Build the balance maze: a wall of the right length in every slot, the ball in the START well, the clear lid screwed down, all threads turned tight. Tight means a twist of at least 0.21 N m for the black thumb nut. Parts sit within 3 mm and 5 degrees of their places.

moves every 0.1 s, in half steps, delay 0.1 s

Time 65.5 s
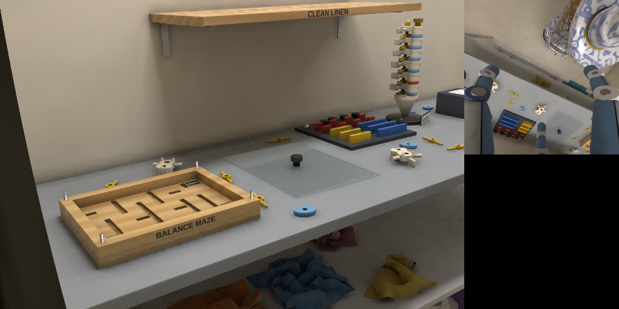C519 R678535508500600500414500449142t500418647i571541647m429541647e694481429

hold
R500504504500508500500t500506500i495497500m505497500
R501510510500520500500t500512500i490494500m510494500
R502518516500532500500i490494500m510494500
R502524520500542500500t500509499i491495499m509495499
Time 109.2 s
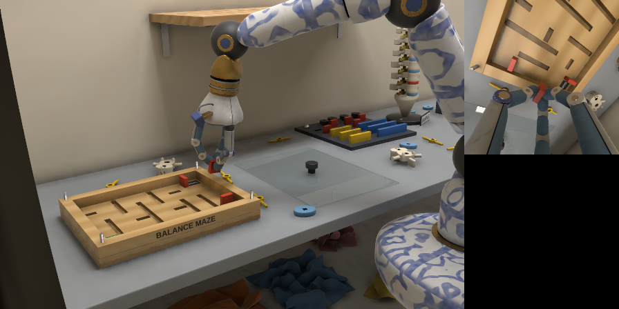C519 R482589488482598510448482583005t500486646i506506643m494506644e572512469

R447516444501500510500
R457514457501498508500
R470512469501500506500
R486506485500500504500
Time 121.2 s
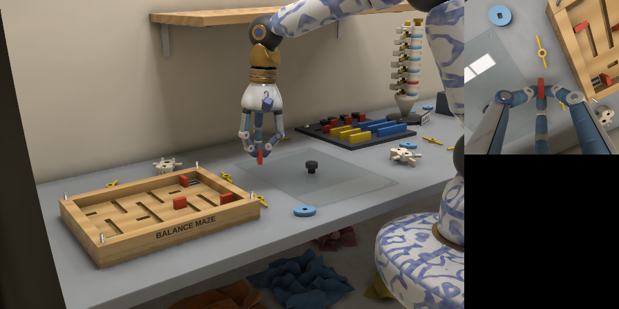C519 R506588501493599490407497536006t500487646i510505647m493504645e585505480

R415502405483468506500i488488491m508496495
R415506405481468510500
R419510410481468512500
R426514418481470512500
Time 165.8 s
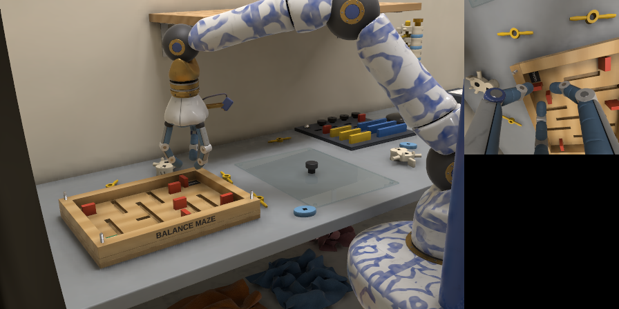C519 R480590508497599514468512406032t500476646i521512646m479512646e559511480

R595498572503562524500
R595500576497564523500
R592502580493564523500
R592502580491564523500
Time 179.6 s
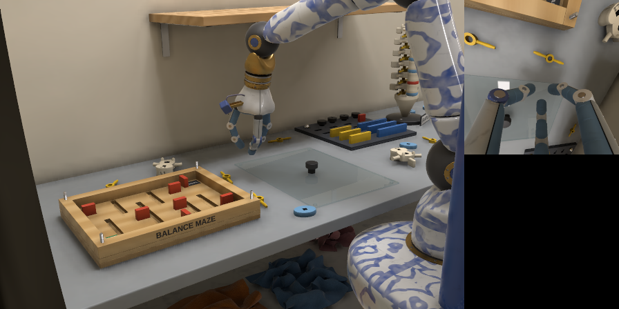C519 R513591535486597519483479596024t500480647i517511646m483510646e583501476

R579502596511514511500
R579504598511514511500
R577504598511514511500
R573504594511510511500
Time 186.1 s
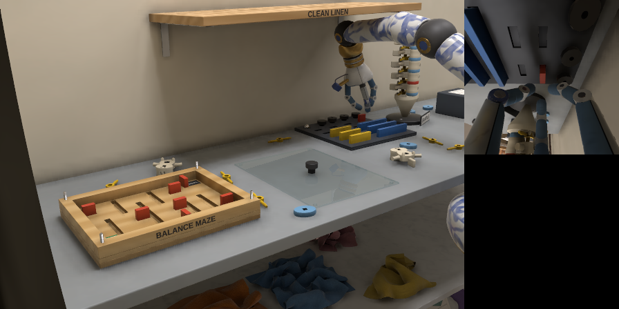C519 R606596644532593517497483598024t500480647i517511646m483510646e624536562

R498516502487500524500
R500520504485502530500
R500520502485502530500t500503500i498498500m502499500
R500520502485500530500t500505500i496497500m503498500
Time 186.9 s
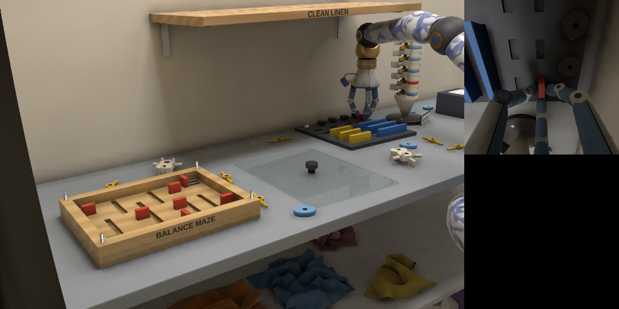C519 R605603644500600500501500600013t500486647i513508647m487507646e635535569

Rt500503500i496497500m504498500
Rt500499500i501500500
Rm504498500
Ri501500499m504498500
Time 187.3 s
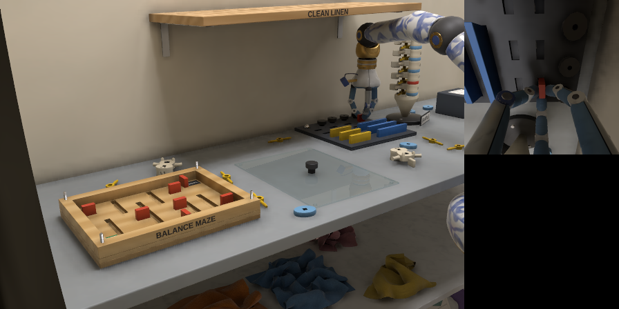C519 R605603644500600500501500600010t500486647i512508647m491505647e636535569

Rt500502499i499499499m501500500
R500498500t500505498i494496497m504498497
R500490500502500496500t500507497i492495496m505497496
R498482498505500491500t500507497i491494496m506496496
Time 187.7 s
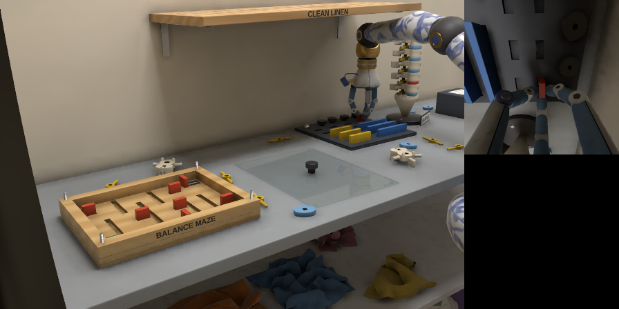C519 R605602644501600500501500600007t500488647i512507646m493505646e635536569

R493484495510500483500t500507497i491494496m507496496
R491488495513500474500t500508497i490494495m507496496
R487484495517500468500t500508496i490493494m508495495
R487474493518500466500t500509495i488492493m509495494
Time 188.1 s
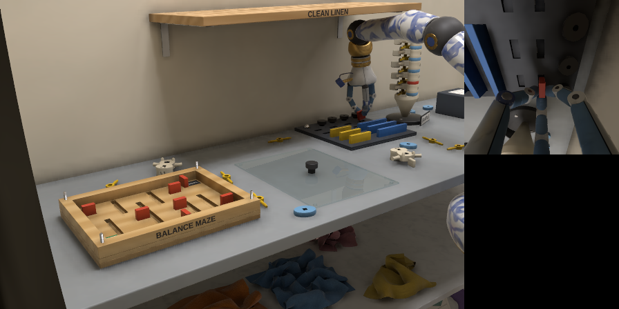C519 R604599644518598510500490600005t500489647i511507646m493504645e628536565

R489468491517500468500t500510494i487491492m511494493
R487468491517504470500
R484478486523518475500t500510495
R481488476534534482500
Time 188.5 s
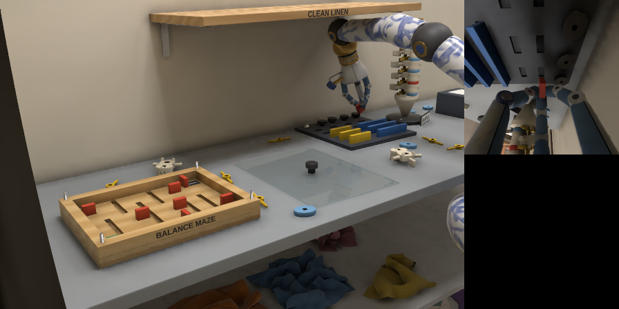C519 R601592642540589521502476597005t500489646i510507646m493504645e620538559

R482496466543544493500
R483504458549546503500
R486506451552544514500
R486506445551540526500
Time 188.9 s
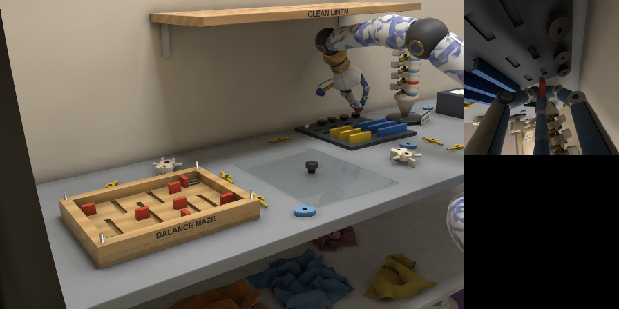C519 R598593634548580537533445577005t500489646i510507646m493504645e613532544

R489502437547536541500
R490500427538530550500
R488496413522520556500
R483492401510508555500i487491491m510495494
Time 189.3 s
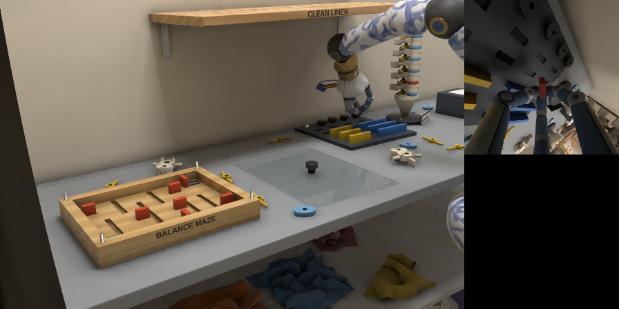C519 R594592615524582552571449548005t500489646i510507646m493504645e620516522

R476486390493490541500
R466486381480470522500
R461488386472454503500
R456490392469442489500
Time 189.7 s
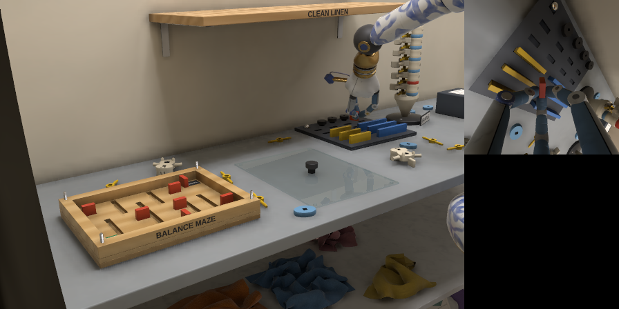C519 R586590593502590544565465567005t500489646i510507646m493504645e640504513

R455492402468436483500
R455494408470432483500
R454496415472432483500
R454498417474432485500
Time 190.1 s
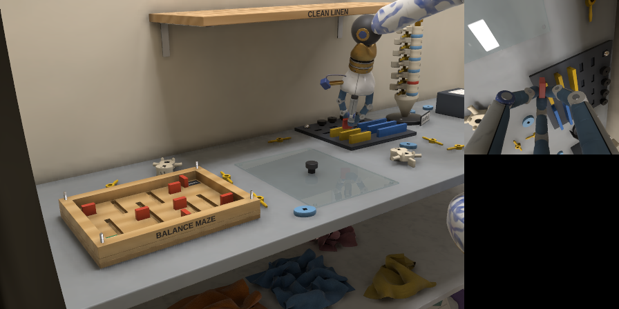C519 R575589570496598522514479597005t500489646i510507646m493504645e643503514

R454498417476430487500
R454498417477428491500
R453500419479428494500
R453500419479428496500i488490492m509496495e472512497
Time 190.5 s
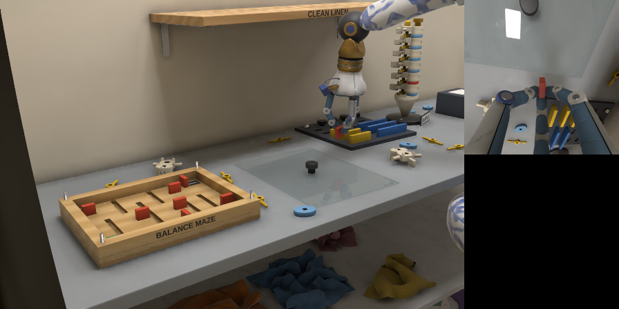C519 R566589553496600507468492594005t500489646i510507646m493504645e639504514

R454500417480428498500
R454502417480428502500
R455500421481428508500
R453500421481428512500
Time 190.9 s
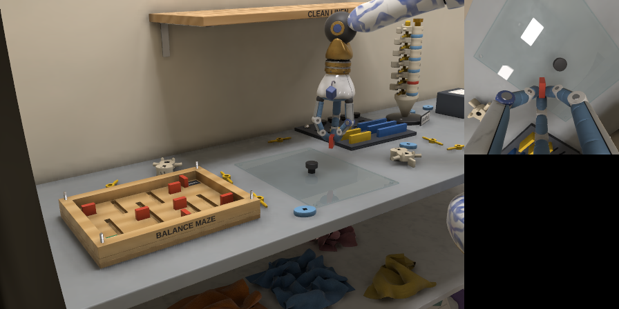C519 R556589534495599491424502565005t500489646i510507646m493504645e634507513

R455502421479430514500
R457502424478432517500
R460500432478440519500
R465500442480448520500
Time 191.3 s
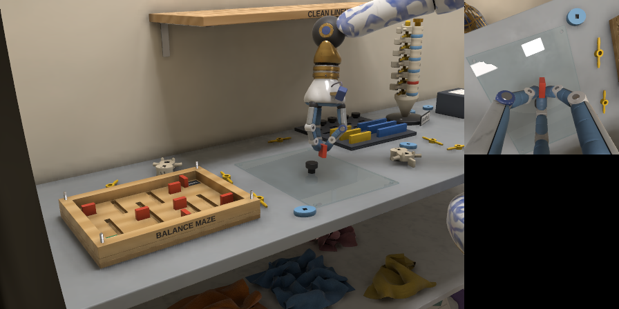C519 R547589517492596474402498521005t500489646i510507646m493504645e629510515

R470502451484458520500
R478500462486468516500
R488500479491482509500
hold
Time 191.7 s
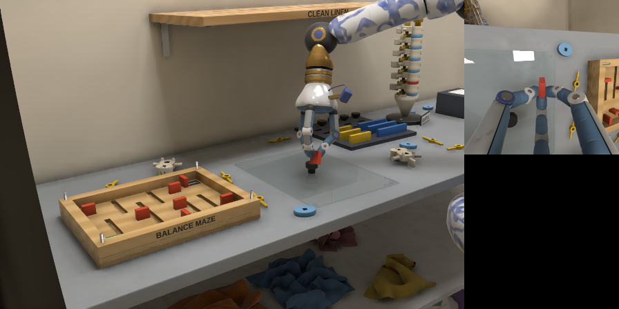C519 R542590509489592463401488498005t500489646i510507646m493504645e626512517

R500500500498498502500
Rt499511495m509496496
hold
hold
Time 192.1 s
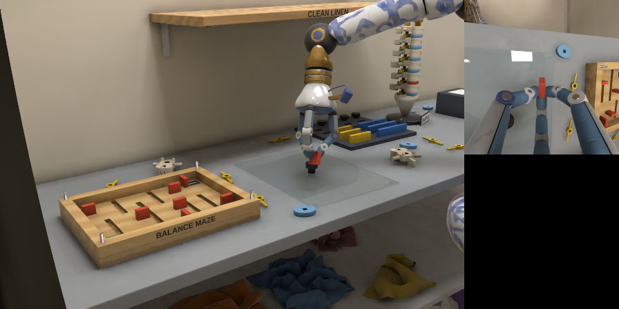C519 R542590509489592462401487497005t500489646i510507646m493504646e626512517

B500502500
B500507500
B500513500
B500519500
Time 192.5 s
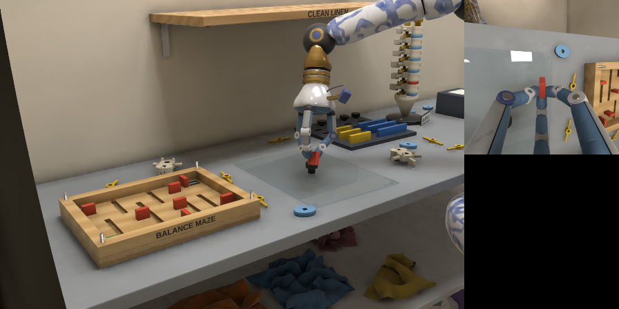C519 R539590507489592462401487497005t500489646i510507646m493504646e623512516

B500524500
Rt499511494i487489491m509496495 B500528500
B500532500
B500537500
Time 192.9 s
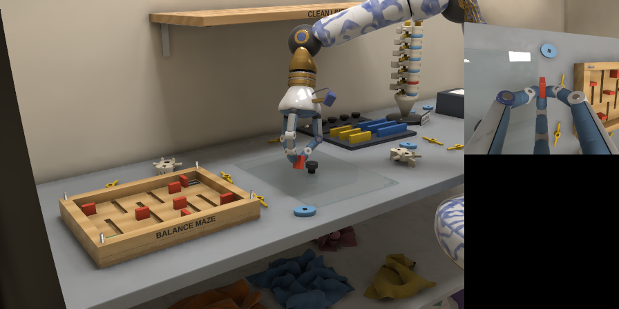C519 R529590501489592462401487497005t500489646i510507646m493504646e613512509

B500541501
B500543501
B500545500
B499548500
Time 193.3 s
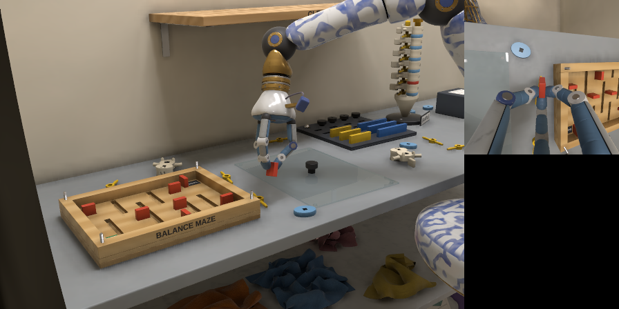C519 R511590489489592462401487497005t500489646i510507646m493504646e597512499

B499549500
B500550500
B500550501
B500549501
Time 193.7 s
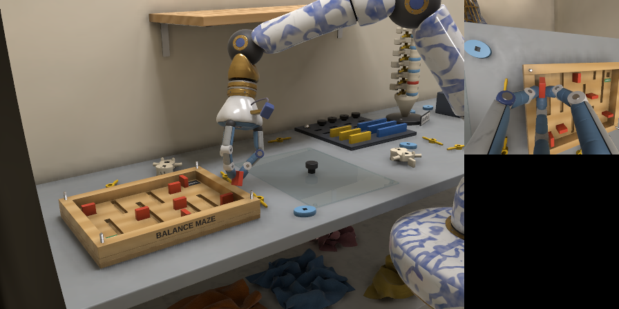C519 R492590476489592462401487497005t500489646i510507646m493504646e579512487

Rt499511494 B500548500
Rt499511494 B500546500
Rt499511494 B500544500
Rt499511494 B500541500
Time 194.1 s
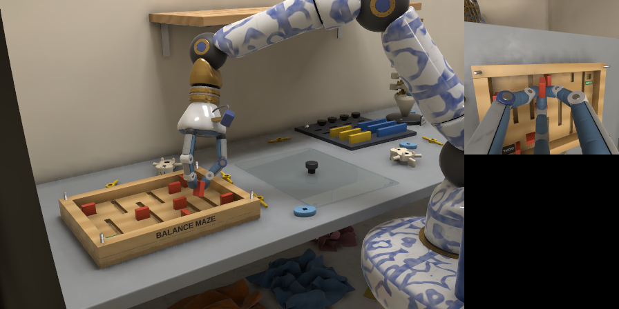C519 R477590467489592462401487497005t500489646i510507646m493504646e562512476

Rt499511494 B500538500
Rt499511494 B500534501
Rt499511494 B500529501
Rt499511494 B500524500
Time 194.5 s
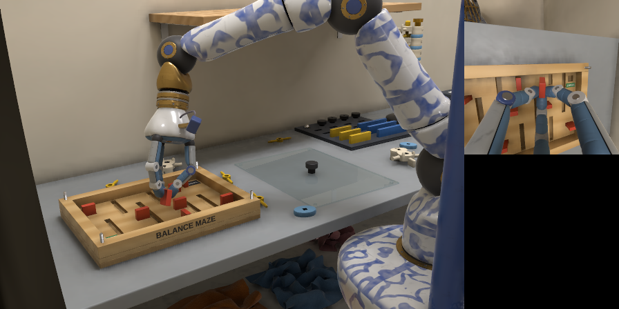C519 R464590459489592462401487497005t500489646i510507646m493504646e549512468

Rt499511494 B500520500
Rt499511494 B500515500
Rt499511494 B500509500
Rt498511494
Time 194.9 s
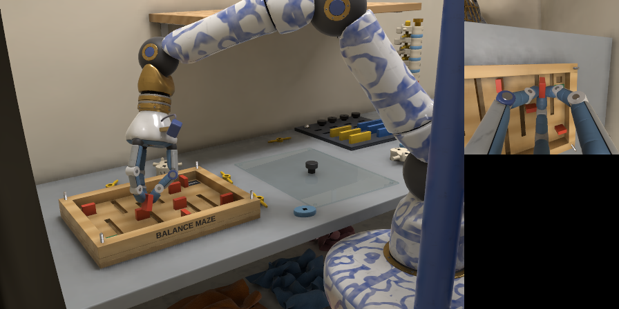C519 R459590455489592462401487497005t500489646i510507646m493504646e543512464

Rt498511494m508496495
Rt498511494
Rt498511494
Rt498511494
Rt498511494
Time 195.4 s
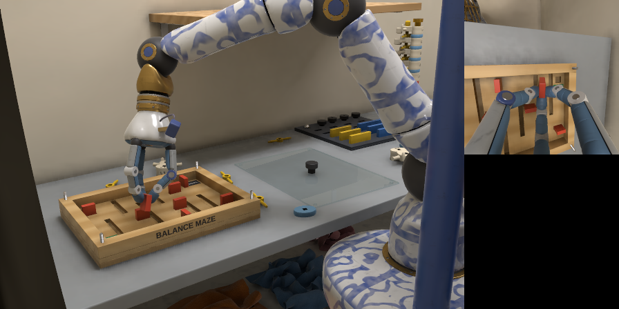C519 R459590455489592462401487497005t500489646i510507646m493504646e543512464

Rt498511494
Rt498511494m508497496
Rt498511494
Rt498511494
R500502500t498511494
R498514498504498500500t498511494
R498528498506494499500t498511494
R498532498t498511494
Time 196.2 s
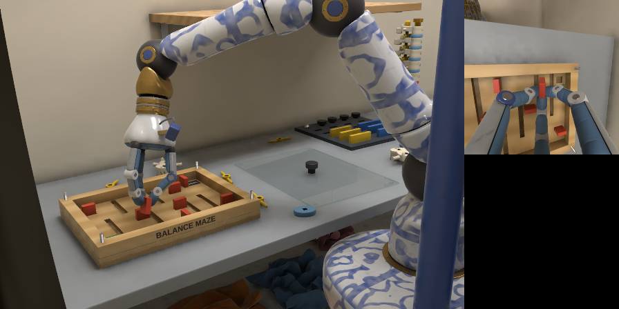C519 R458594455490593464401487494005t500489646i510507646m493504646e542512464

R500530500t498511494
R500526500t498511494
R500524500t498511494
R500518500t498511494
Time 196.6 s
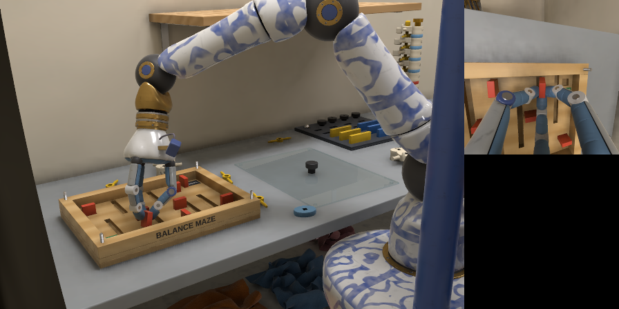C519 R458600455491593464401487494005t500489646i510507646m493504646e540514464

R500510502t498511494
R502506504t498511494
R505504506t498511494
R503502506t498511494
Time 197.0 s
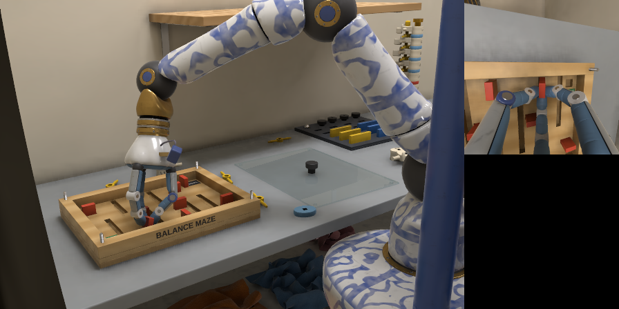C519 R459601455490593464401487494005t500489646i510507646m493504646e540514465

R499502506504500500500t498511494
R498502498515500494500t498511494
R495504491529500487500t499509495i489490493m506497497
R492506485538500482500t499510495i488489492m507496496
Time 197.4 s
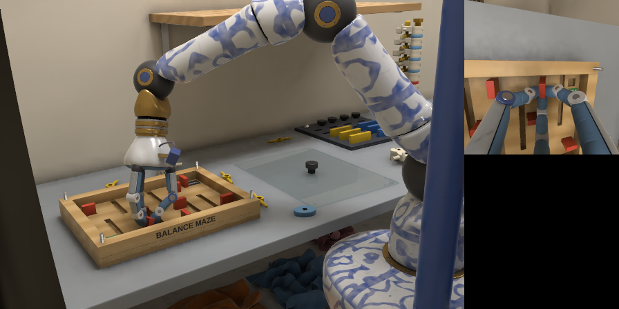C519 R458602455495597474401493492005t500489646i510507646m493505646e538515461

R494504485538500482500t499509495i489490493m506496497
R497502490525500489500t499511495i488489492m508496496
Rt499511494i487489491m508496495
Rt499511494
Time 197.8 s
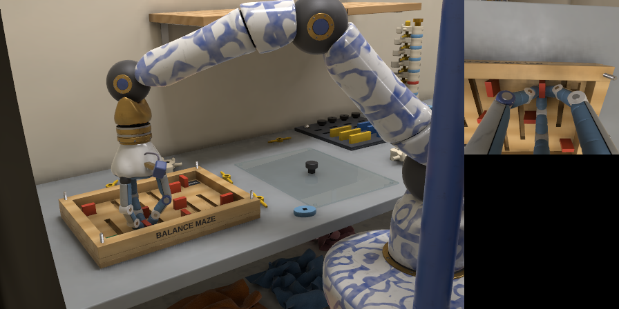C519 R458602454503600493400503492005t500489646i510507646m493504646e534518455

R500502500502500500500t499511494
Rt499511494m508496496
Rt499511494
Rt499508496i490491494m506497497
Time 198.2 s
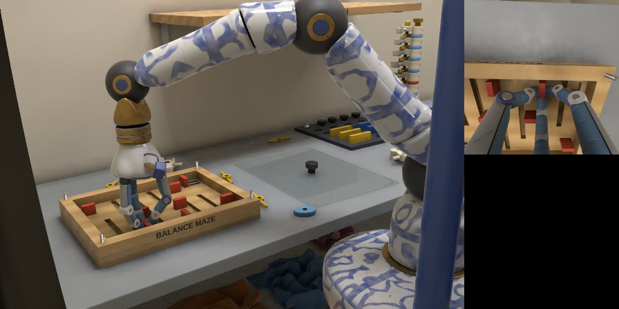C519 R458602454503600494400503492005t500489646i510507646m494504646e534518454

R500500500498500500500t500503499i497497498m502499499
Rt500499500i501500500m499500500
Rt500499500i501501500m499501500
Rt500498500i501501500m498501500
Rt500498500i502501500m498501500
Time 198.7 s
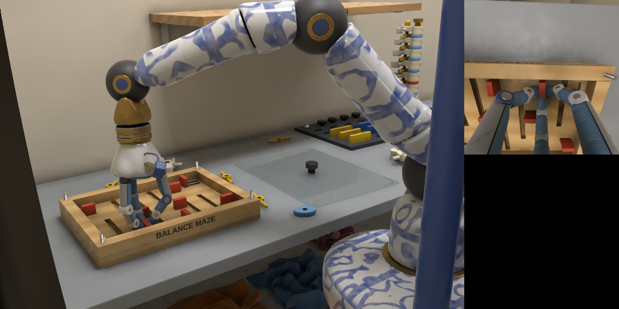C519 R457602454503600493400503492009t500487647i512508646m492505646e534518454

Rt500495500i505502500m494504500
R500498500t500495500i505502500m493504501
R500492500i503501500
R500476500m496502501
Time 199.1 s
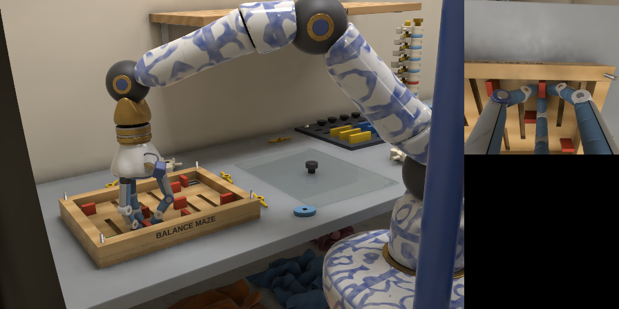C519 R457601454503600493400503492020t500481647i516510646m486509646e534518454

R504460502t500498500i501500500m496502500
R516452514502504500500t500494500i505502500m494503500
R530452531502508500500
R552462554504512500500m496502500
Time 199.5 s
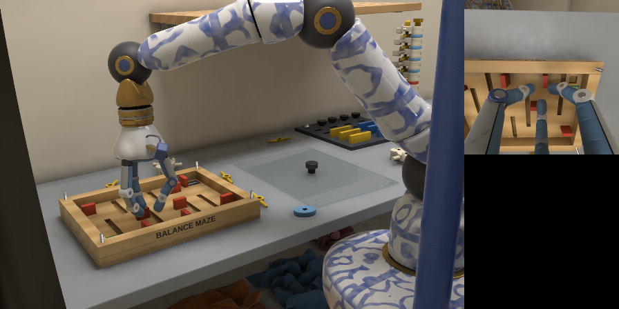C519 R461592457503600494400503495029t500477647i520511646m481511646e539514455

R571476573504518500500
R584486583504520502500
R589494591506522499500
R591498592504522500500
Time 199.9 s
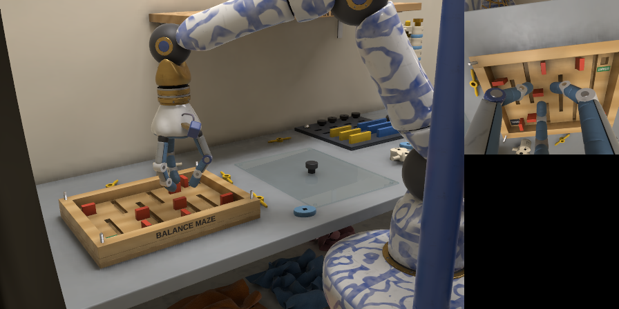C519 R478588475501600497401501510033t500475647i521512646m479512646e554505459

R591500592504522500500
R591500592504522500500
R591502592504524500500
R591504594504524500500
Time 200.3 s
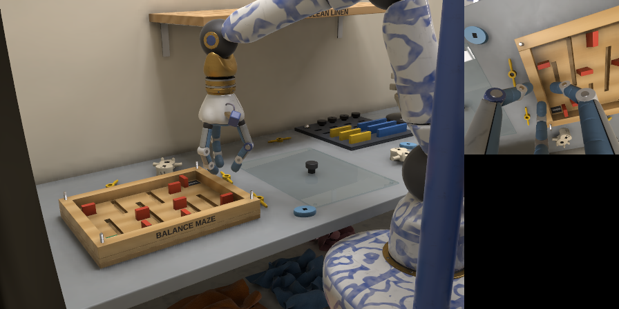C519 R498589495499600499404500527033t500475647i521512646m479512646e568501462

R591504594506522499500
R589502593506522501500
R589502593504522502500
R591504592504522502500
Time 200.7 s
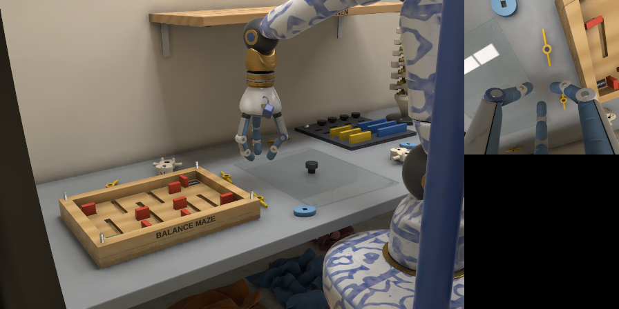C519 R518589515497600502410497543033t500475647i521512646m479512646e577499463

R591504592506524501500
R591502592506524501500
R589502595506522503500
R589504595507522505500
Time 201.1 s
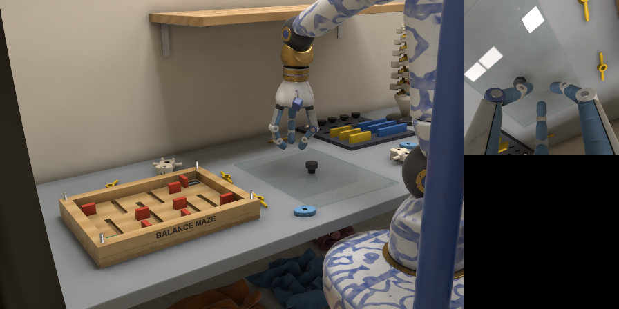C519 R538590536495600505419493558033t500475647i521512646m479512646e579499466

R591506594509522505500
R591506594509522505500e479508531
R591504594509522507500
R589506595511522509500
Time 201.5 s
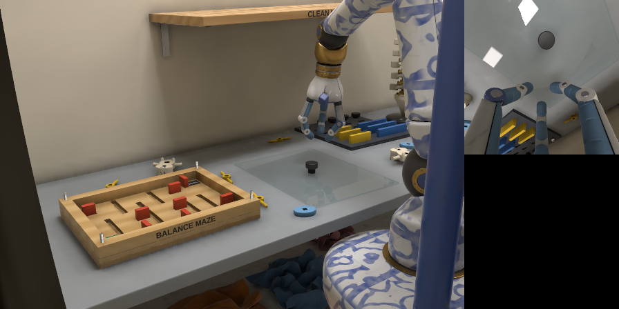C519 R558591556491599511430486570033t500475647i521512646m479512646e575501473

R589510595511524509500
R583514593507522507500
R574516588504520504500
R563516579500516502500
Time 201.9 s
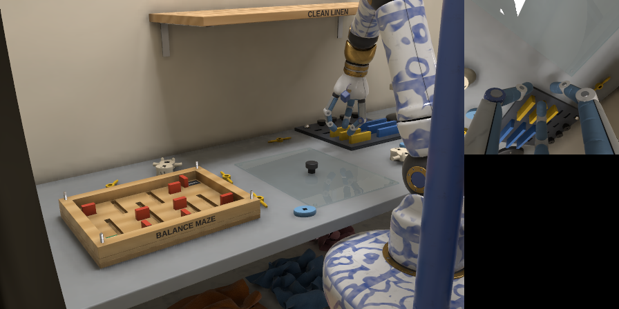C519 R577594576488598517443479580033t500475647i521512646m479512646e572507489

R550516567496514500500
R539516556496512496500
R527512541496508496500
R515506523498504498500
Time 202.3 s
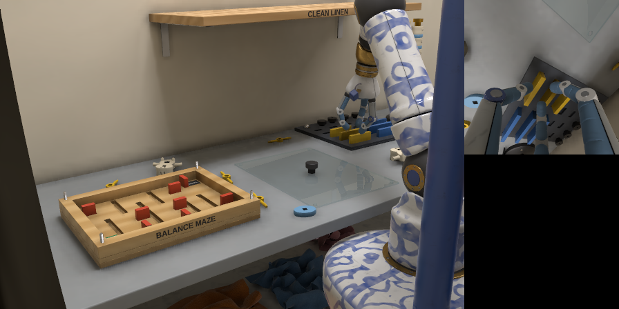C519 R586597588491599513450484585033t500475647i521512646m479512646e571515503

hold
R498500500
hold
R500500500500500500500
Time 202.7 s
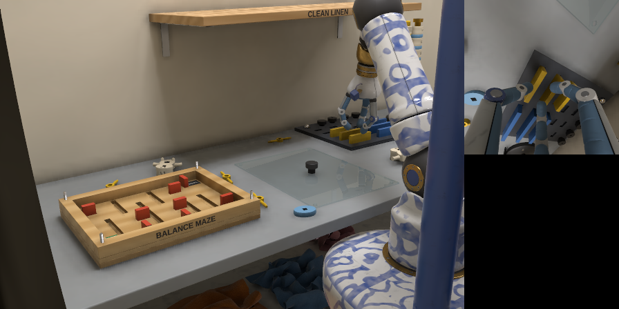C519 R586598589491599513451484586033t500475647i521512646m479512646e571516504

hold
R502506500496500496500
R504516500487500491500
R504524502483498490500t500505500i496498500m504498500
R502526502483498490500
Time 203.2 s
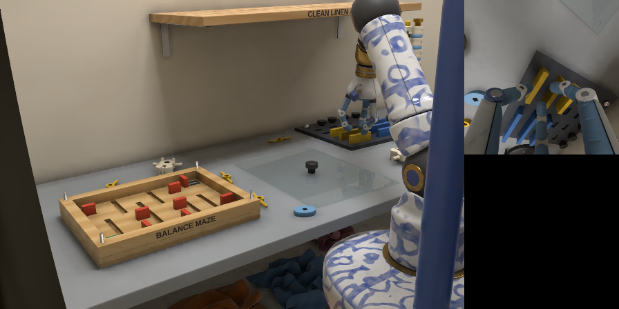C519 R587600588495600507450491586033t500475647i521512646m479512646e570519508

R500520500487500491500t500505500i496498500
Rt500505500i496498500m504498500
Rt500505500i496498500m504498500
Rt500505500i496498500m504498500
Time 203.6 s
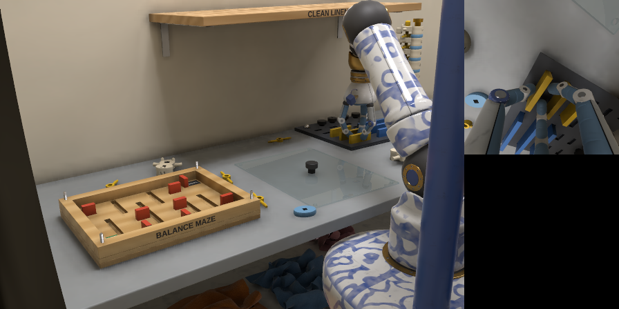C519 R587603588500600500450500586021t500482647i517509646m484510646e568523511

Rt500505500i496498500m504497500
Rt500501500i496497500m504497500
Ri500499500m504497500
Rt500500499i501500499m505497499
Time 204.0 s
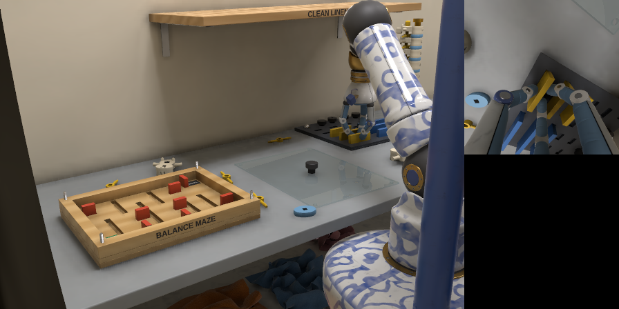C519 R587603588500600500450500586015t500484648i513508647m487508647e568523511

Rm505496499
Rt500501499m505496499
Rt500508497i492495497m507495496
R502492500502500502500t500515493i484491492m514491490
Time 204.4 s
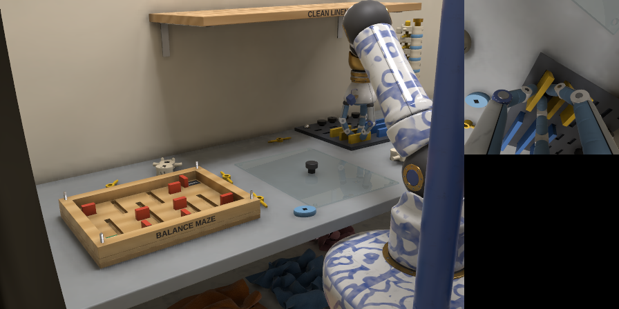C519 R587603588500600500450500586012t500483647i514508646m491506647e568523511

R502480498506500503500t500520490i478487487m519488485
R503470494513500509500t500519490i484489489m516487487
R505468493522500514500t500519490i488490491m514487489e513462456
R502462486524498515500i489489492m513486489
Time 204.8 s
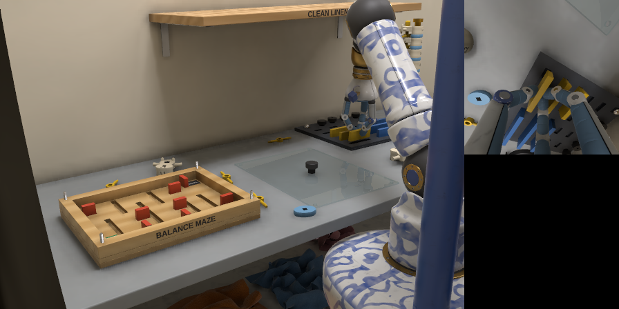C519 R588599588495600507450491586005t500486647i507506644m495506645e571517505

R491452477524494515500t500518490
R471452459519484510500
R444462434510474499500
R422476418501466490500i489488491m512485489
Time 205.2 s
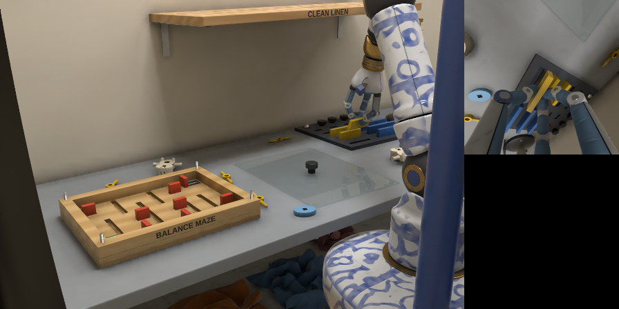C519 R583589581485596522444473579005t500486647i507506644m495506645e575506488

R412486411494460487500
R407494408492458487500i490487491m511484489
R405496408490458487500
R405498408491458489500
